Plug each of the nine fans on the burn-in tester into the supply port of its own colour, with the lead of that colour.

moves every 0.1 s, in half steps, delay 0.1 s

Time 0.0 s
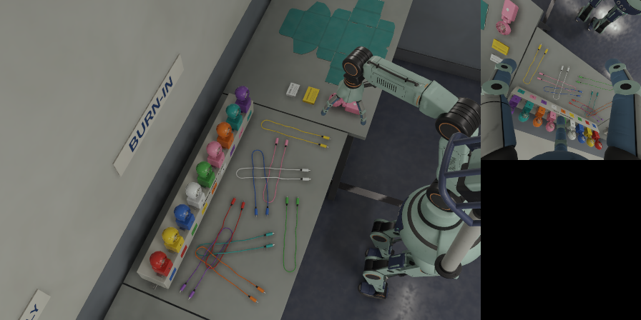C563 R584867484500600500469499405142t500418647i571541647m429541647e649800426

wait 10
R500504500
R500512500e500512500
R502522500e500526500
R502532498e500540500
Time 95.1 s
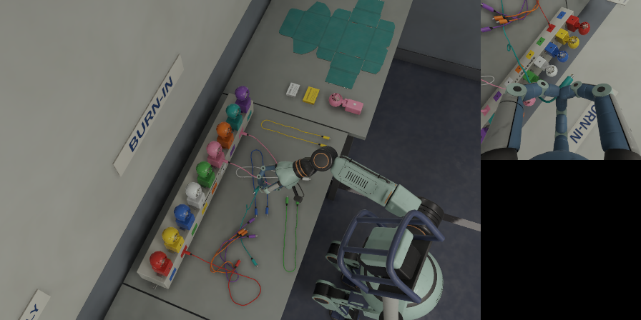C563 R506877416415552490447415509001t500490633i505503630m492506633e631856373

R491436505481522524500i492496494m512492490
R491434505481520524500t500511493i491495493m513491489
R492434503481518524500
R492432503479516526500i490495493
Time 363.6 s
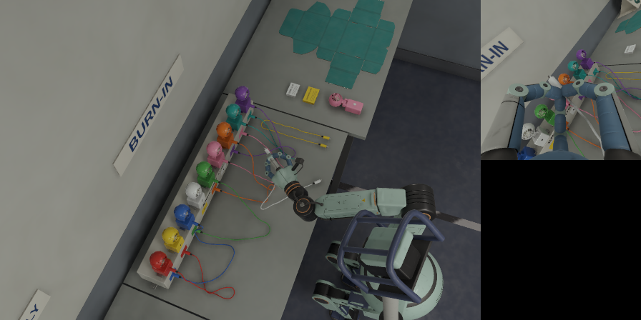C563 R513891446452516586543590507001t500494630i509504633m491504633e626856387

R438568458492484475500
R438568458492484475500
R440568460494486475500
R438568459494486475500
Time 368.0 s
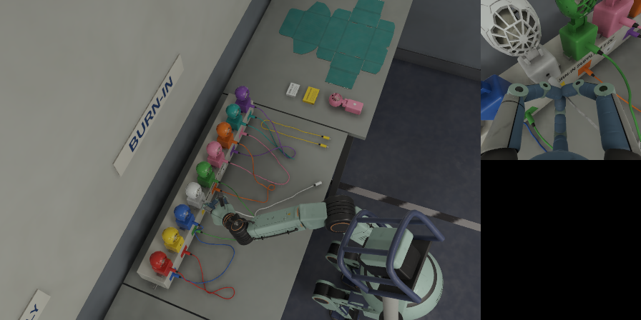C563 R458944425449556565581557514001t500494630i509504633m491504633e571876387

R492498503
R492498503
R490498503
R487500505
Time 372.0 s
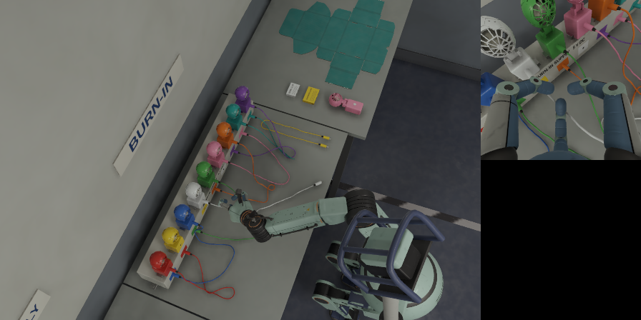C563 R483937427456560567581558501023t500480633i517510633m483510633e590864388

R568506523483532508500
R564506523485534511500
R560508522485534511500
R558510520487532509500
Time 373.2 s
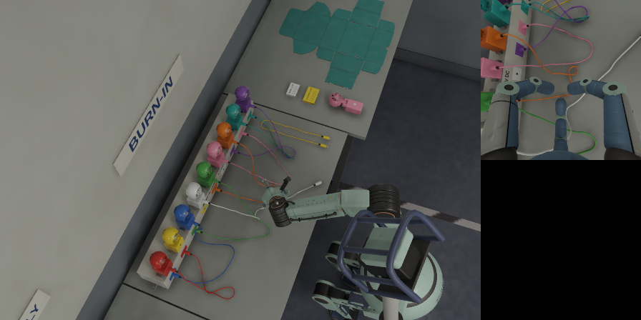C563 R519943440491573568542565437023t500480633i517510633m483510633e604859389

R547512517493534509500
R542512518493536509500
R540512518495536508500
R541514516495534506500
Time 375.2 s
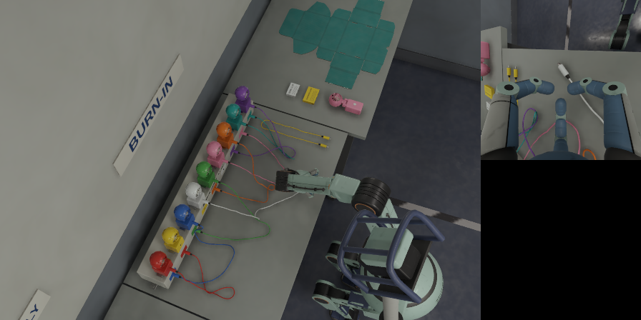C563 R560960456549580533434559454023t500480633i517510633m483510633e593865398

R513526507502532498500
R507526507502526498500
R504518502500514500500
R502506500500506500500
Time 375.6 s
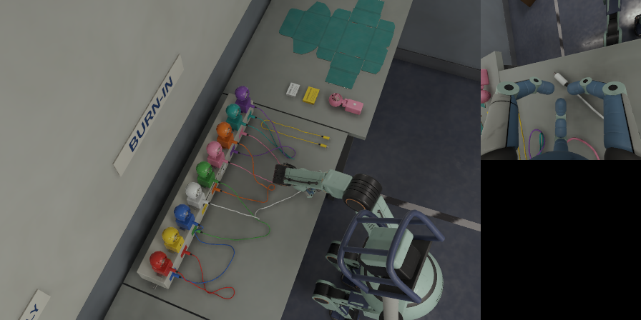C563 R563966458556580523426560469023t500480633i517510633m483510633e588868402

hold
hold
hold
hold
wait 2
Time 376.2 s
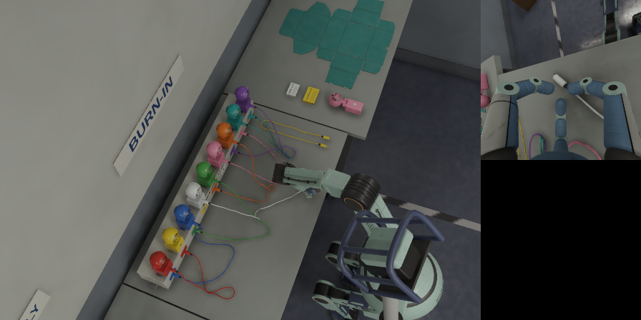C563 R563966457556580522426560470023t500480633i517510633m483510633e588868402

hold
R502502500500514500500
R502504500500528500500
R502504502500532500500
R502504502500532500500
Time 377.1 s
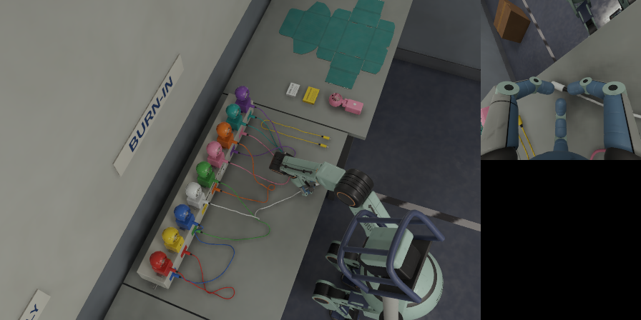C563 R565968457560580500420560500023t500480633i517510633m483510633e584872409

R510514503
R508512503t500505500i496497500m504497500
R504512500
R500512500t500505500i496497500m505497500
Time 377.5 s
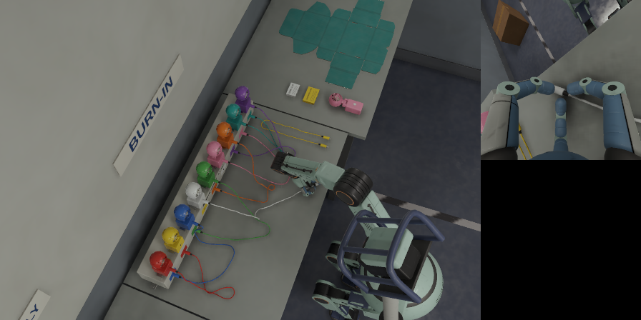C563 R566971458560580500420560500017t500484633i514508633m485508633e584873410

Rt500504500i495497500m505498500
Rt500504500i495498500m505498500
Rt500504500i495498500m505498500
Rt500505500i495498500m505498500
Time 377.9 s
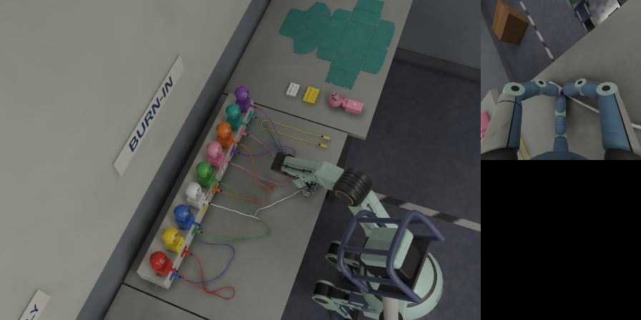C563 R566971458560580500420560500007t500488633i510505633m490506634e583873410

Rt500502499i497499498m504498498
Rt500504497i494497495m507496495
Ri493497495
R502498500t500504498m507496495
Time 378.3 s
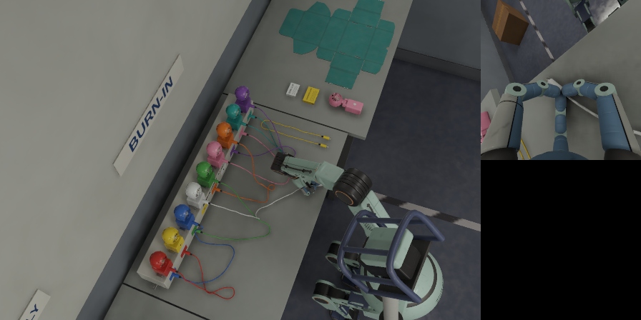C563 R566971458560580500420560500004t500491631i510505633m491505633e583873410

R500494500i492496495
R500490500i492497495m508497495
R500484500t500502499i492496494m509497494
R500478500t500503498i491496493m509496493
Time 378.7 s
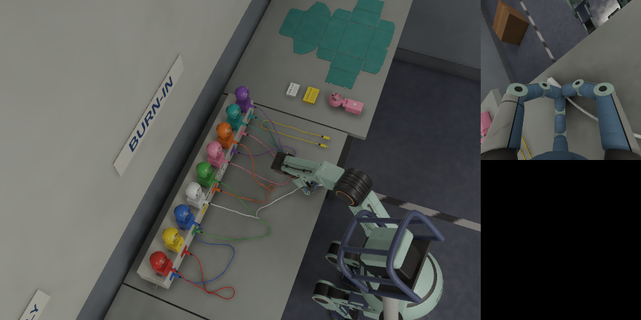C563 R566969458560580500420560500002t500493630i509504633m491504633e584872409

R500474500i490496493m510496493
R500472500t500504498
R500476500
R500484500
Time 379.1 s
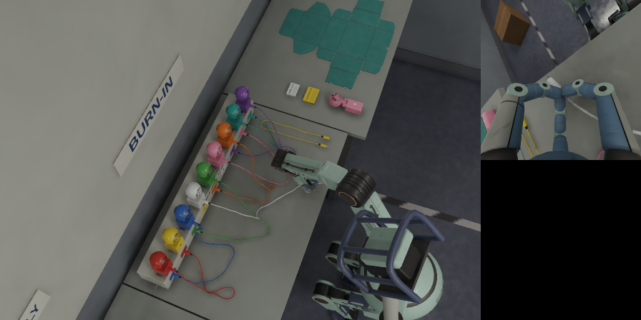C563 R566963458560580500420560500001t500493630i509504633m491504633e586871408

R500492500
hold
hold
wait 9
R502486498502490502500
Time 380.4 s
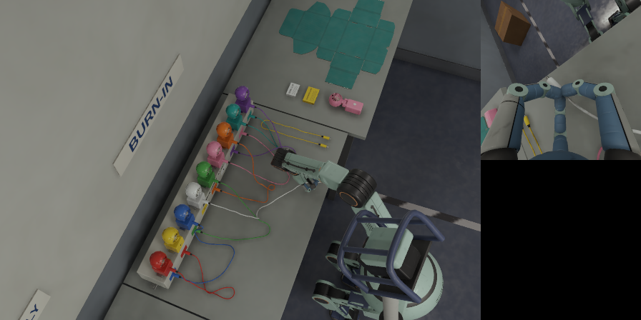C563 R566963458560580500420560500001t500493630i509504633m491504633e586871408

R503474494503478506500
R499470492503470508500
R494472495503466508500
R490474497503462506500
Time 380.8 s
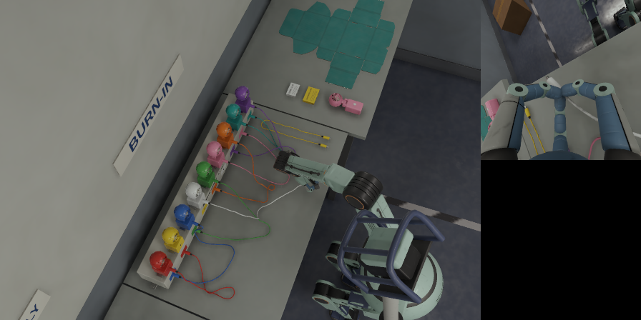C563 R566957457554583514418556484001t500493630i509504633m491504633e593865400

R488478497504464504500
R484482496502464504500
R482484496502464504500
R478486498502462502500
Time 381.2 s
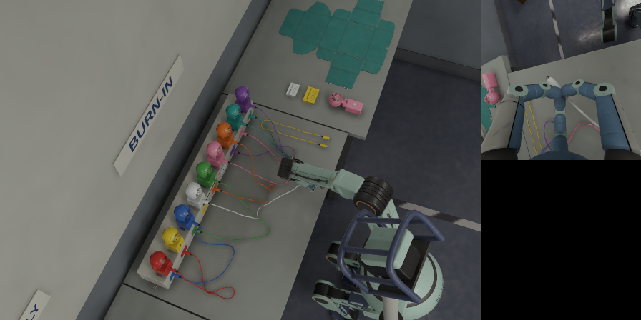C563 R562953457545584529424553463001t500493630i509504633m491504633e599862395

R478488498502462502500
R478488498502464502500
R478490498504464500500
R476492500504464498500
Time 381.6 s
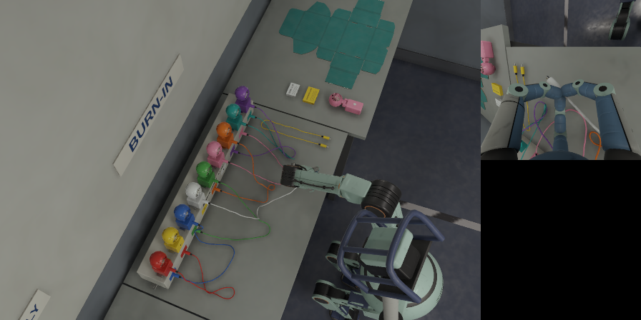C563 R557950457534584542437554444001t500493630i509504633m491504633e604860391

R474492499502464498500
R472492499502462498500
R472494501504462498500
R470496501504462496500
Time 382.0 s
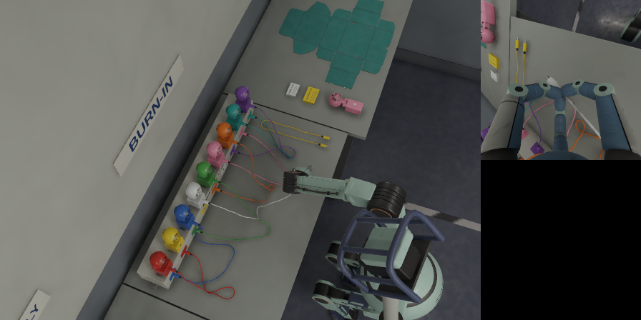C563 R551949457522582552455556430001t500493630i509504633m491504633e607859389

R470496501504462496500
R470498501505464494500
R468498501505464494500
R466498501505464494500
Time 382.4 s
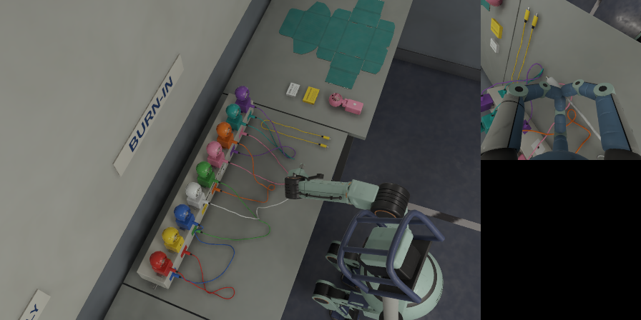C563 R543948457510580559478560423001t500493630i509504633m491504633e608858388

R466498503505464494500
R464500502507464493500
R464502502507464491500
R464502502507464491500
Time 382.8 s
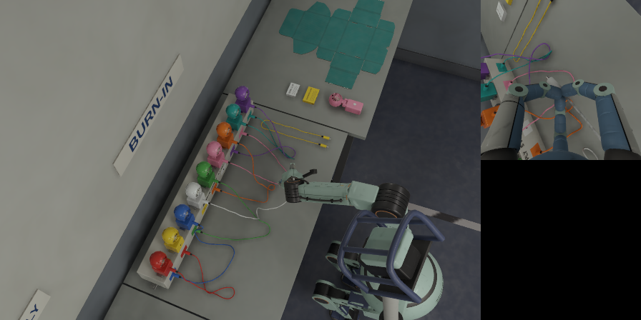C563 R536948458499577563500563423001t500493630i509504633m491504633e608858389

R461502504507464493500
R459504504507464491500
R459506506507464491500
R457506506509464491500
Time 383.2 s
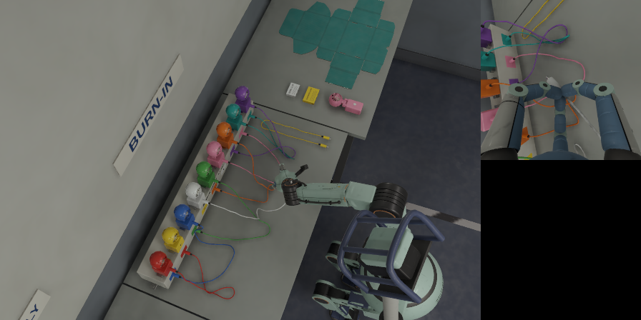C563 R526949459485574565528566431001t500493630i509504633m491504633e606859389

R457506506509466491500t500504498i489495492m511495492
R455508505509466489500
R453508507509466489500
R451508507511466489500
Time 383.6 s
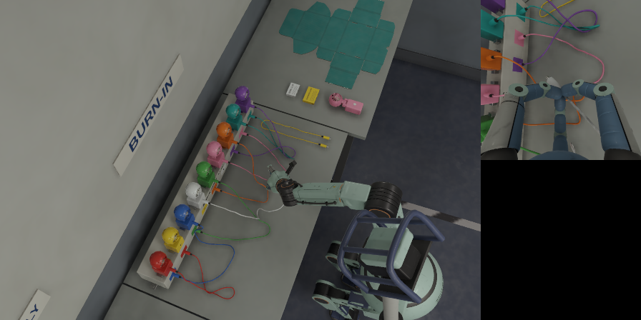C563 R516950460474572565550567445001t500493630i509504633m491504633e601860391

R453512509511466489500
R449514509511466489500
R447516511511466489500
R442518512511466489500
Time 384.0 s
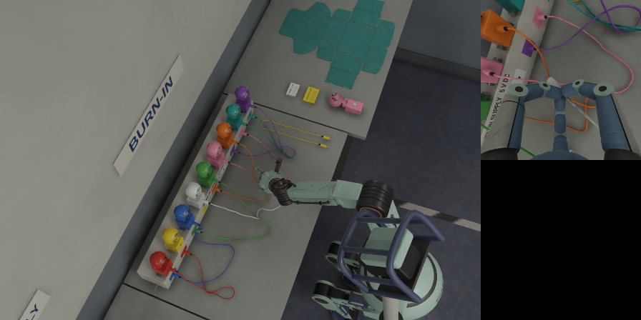C563 R506953462465569563565566463001t500493630i509504633m491504633e595863394

R440520516511466489500i488495491m512495491
R434526517511466489500t500505497i487494490m513494490
R430530519511468491500t500506496i486493489m514493489
R433532521509478495500
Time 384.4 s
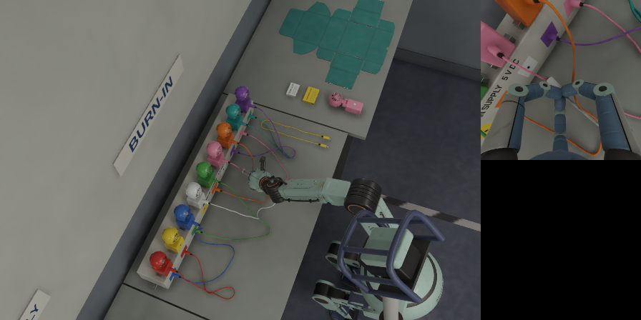C563 R490959465455567558578562489001t500494630i509504633m491503633e585869399

R443532522506488499500
R467520513
Rt500505497i487494490m513494490
Rt500504498i489495492m511495492
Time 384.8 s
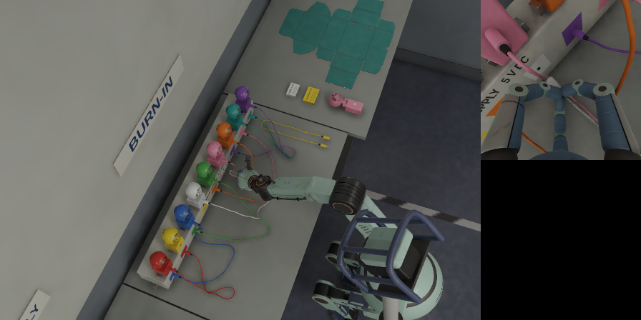C563 R482964468452566558579561495001t500493630i509503633m491503633e578874402

hold
hold
hold
hold
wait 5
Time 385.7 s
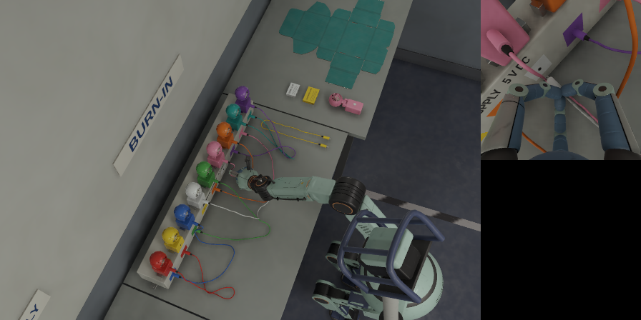C563 R482963468452566558579561495001t500493630i509503633m491503634e579874402

hold
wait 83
R502500500
R512500497
R523500494498500500500
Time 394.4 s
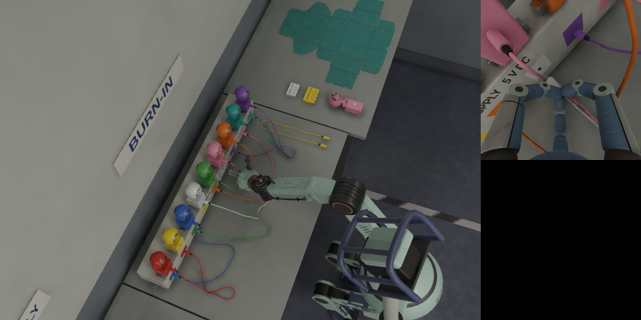C563 R483964468452566558579561495001t500493630i509503633m491503634e579873402

R531500495
R532502499498500500500
R521502510498500500500
R510502521498500500500
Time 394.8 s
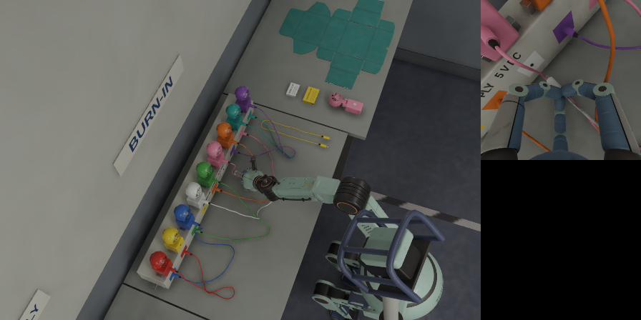C563 R489964468452567557579561494001t500493630i509503633m491503634e583871401

R496502524498500500500
R482500520498500500500
R472500517498500500500
R470500515
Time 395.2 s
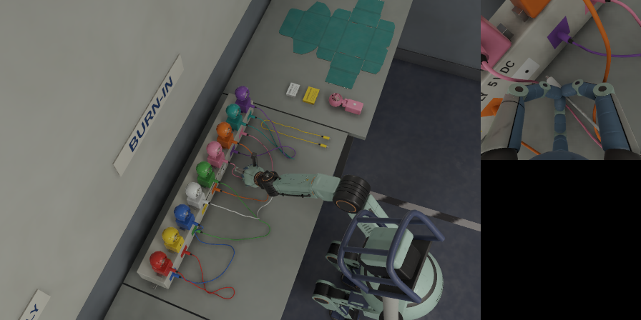C563 R487964472452568556579561493001t500493630i509503633m491503634e580873404

R471498513
R475498510500498500500
R480498502
R489500493
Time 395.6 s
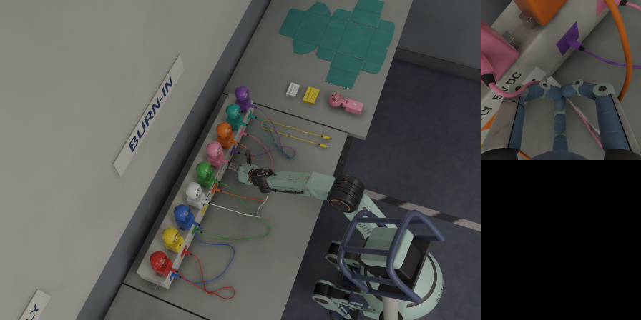C563 R481964475452568555579561493001t500493630i509503633m491503634e577876405

R491500487
R490498483
R490496483
R493494485
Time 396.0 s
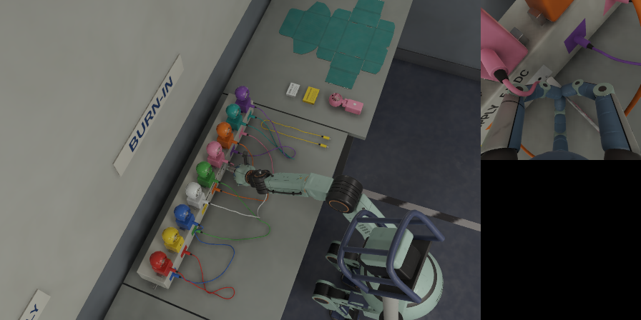C563 R479963471452568555579561494001t500493630i509503633m491503634e576876404

R495498491
R494504497
R494506501
R494506501
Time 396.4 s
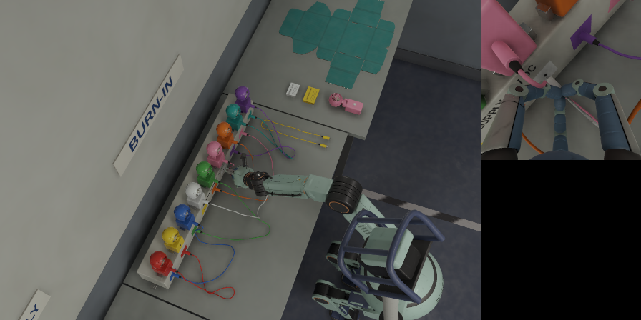C563 R478963470452568555579561494001t500493630i509503633m491503634e576876404

R494502503
R492498503
R491496505
R489498505i488495491m512495491
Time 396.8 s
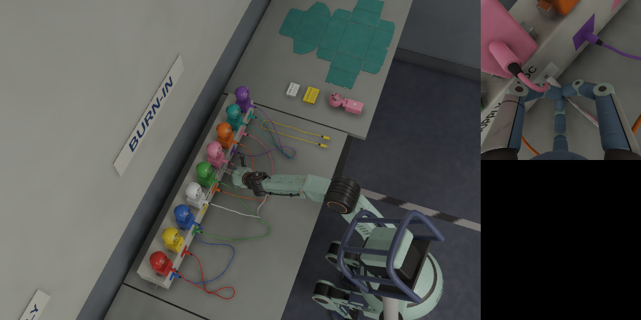C563 R476964471452568555579561494001t500494630i509504633m491504634e575877404

R487500505t500505497i487494490m513494490
R487500505t500506496i486493489m514493489
R485500507t500506496i485492488m515492488
R485502507
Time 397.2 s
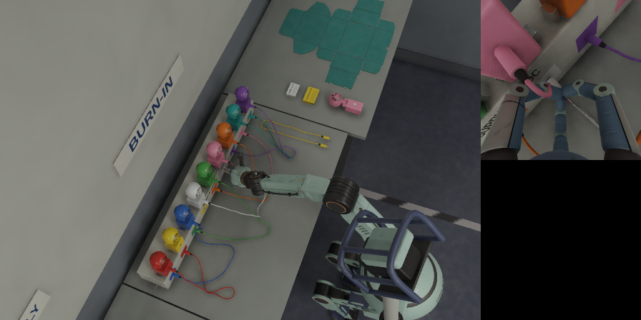C563 R474963472452568555579561494001t500494630i508504634m491504634e573878405

hold
hold
R496500504
R500500500
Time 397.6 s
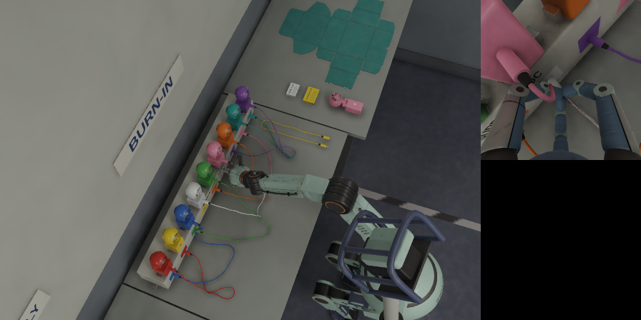C563 R474963472452568555579561494000t500495630i508505634m491505634e573878405

R504502498
R506502497
R504500498t500504498i489494492m511495492
R500500500i488495491m512495491
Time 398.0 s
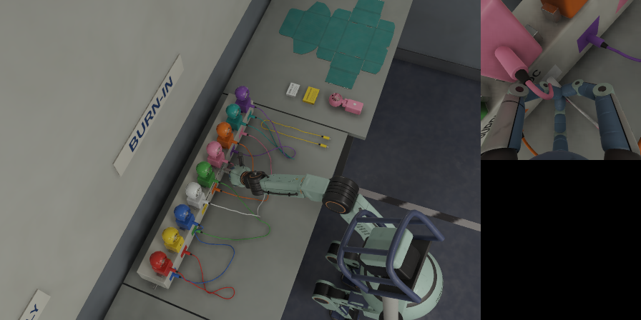C563 R475964472452568555579561494000t500494631i508503634m491503634e574878405

Rt500505497i487494490m513494490
Ri489495491m511495491
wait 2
Rt500503498i490496492m510496492
Rt500496500i497500496m503500496
Rt500489502i505505498m495505498
Rt500487503i508506499m492506499
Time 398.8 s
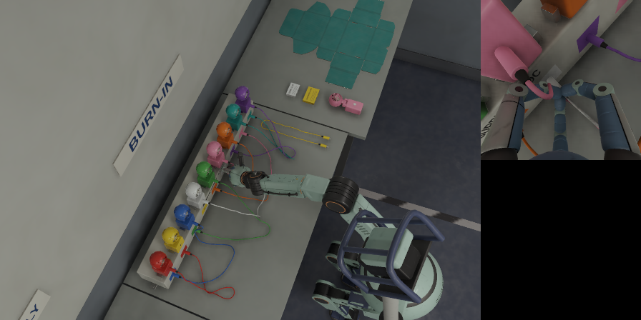C563 R475964472452568555579561494007t500488631i510505632m490505632e574878405

Rt500490502i509507500m491507500
Ri506504501m494504501
hold
hold
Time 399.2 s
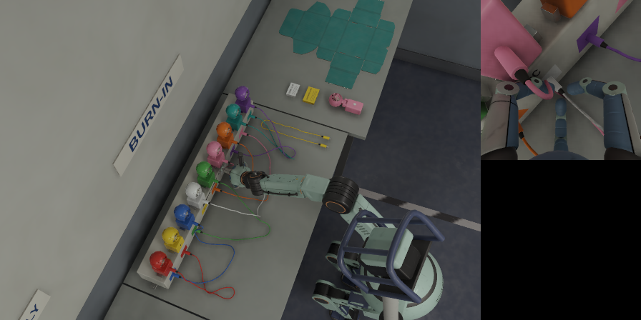C563 R475964472452568555579561494024t500480633i517510632m483510632e574878405

hold
R502498500
R511492493
R524480480
R547468471498502500500
R572460467498502498500
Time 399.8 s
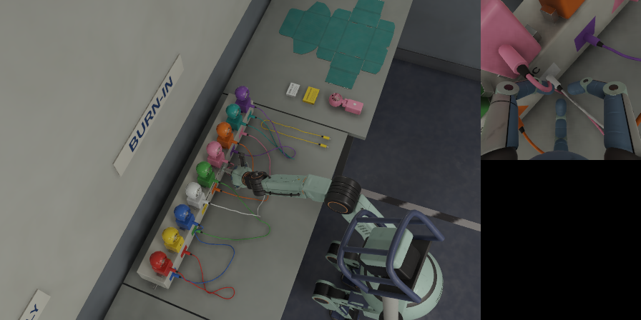C563 R478961469452568555579561494024t500480633i517510633m483510633e579873402

R589458471
R597458476500504496500
R598460482500506496500
R600462488500508498500
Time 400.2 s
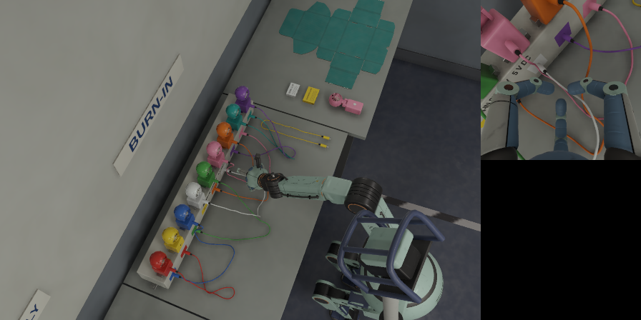C563 R500950463454569556579560491024t500480633i517510633m483510633e596863394

R599466498500514500500
R594472506498524502500
R586476509493532505500
R573482511493534507500
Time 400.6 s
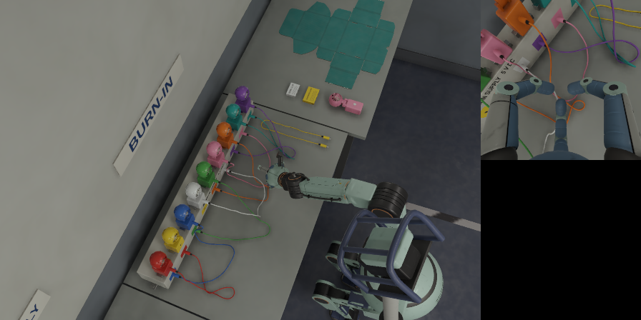C563 R518944463460569561577561481024t500480633i517510633m483510633e611858387

R563488514493536505500
R556490518493536505500
R552490519493538507500
R546492519493536507500
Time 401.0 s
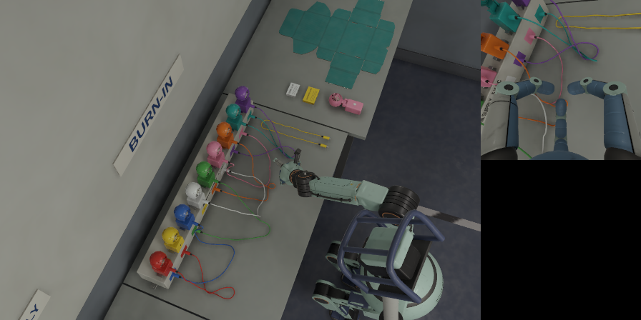C563 R532941467473570566565564459024t500480633i517510633m483510633e615857384

R542496518493536507500
R540496520495538508500
R536496520495536506500
R536498522495536506500
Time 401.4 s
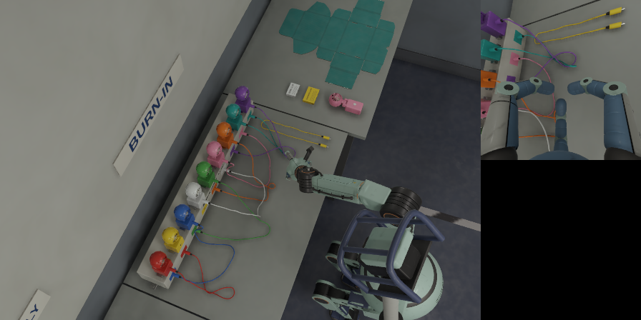C563 R543940471489572568545565438024t500480633i517510633m483510633e614857384

R534500522495536506500
R532502521497536508500
R530502521497536508500
R528502521497536506500
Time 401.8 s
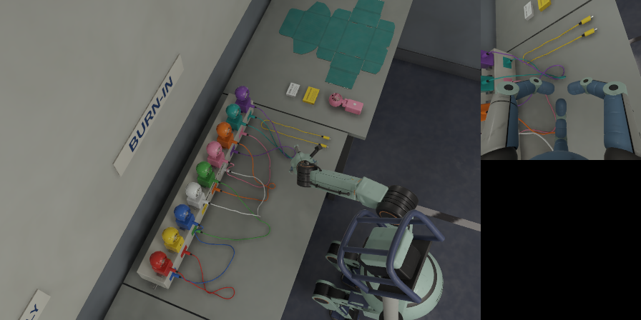C563 R550941475502574567525565428024t500480633i517510633m483510633e611857386

R526504521497536506500
R526502523497536506500
R524504523497536506500
R524506523498536504500
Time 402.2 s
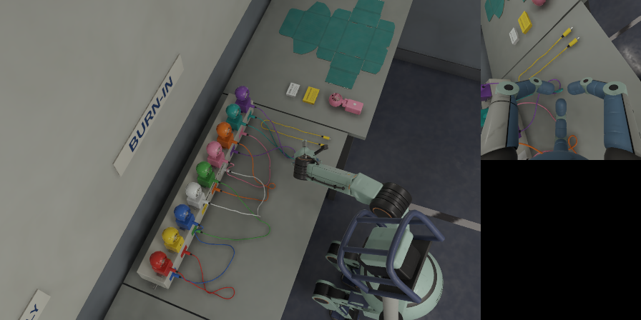C563 R557941481518576562499563423024t500480633i517510633m483510633e606859390

R522506522500536504500
R520506522499538506500
R520506522499538506500
R520508522500536504500
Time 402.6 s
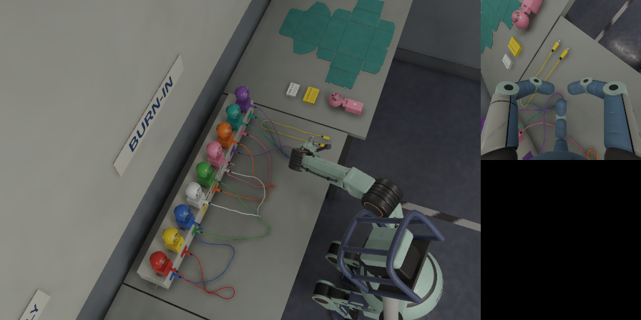C563 R562943485532578554474562426024t500480633i517510633m483510633e601861396

R520510522502536504500
R520510524502536504500
R518510524502536504500
R516510524502536504500
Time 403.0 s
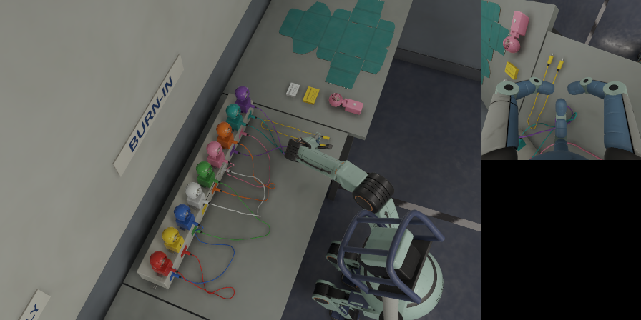C563 R566945490541579546456561434024t500480633i517510633m483510633e595865403

R516512524502536502500
R516514524502538502500
R514514524502536502500
R514514524502536502500
